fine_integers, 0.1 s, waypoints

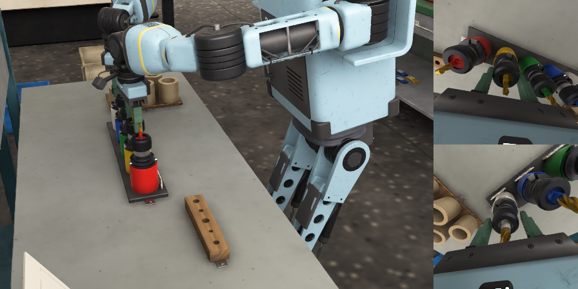R 490 -269 142, 1 0 -100, 38 93 0, 60. L 491 0 150, -1 0 -100, 13 -99 0, 50. Base. Camera 650 1184 727, -27 -84 -48, -95 31 0
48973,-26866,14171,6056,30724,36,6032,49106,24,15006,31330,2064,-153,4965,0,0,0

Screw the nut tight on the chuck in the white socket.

49071,-26820,14231,-4857,30947,-30,6032,49538,91,14905,30489,-7465,-16,4035,9,44,1
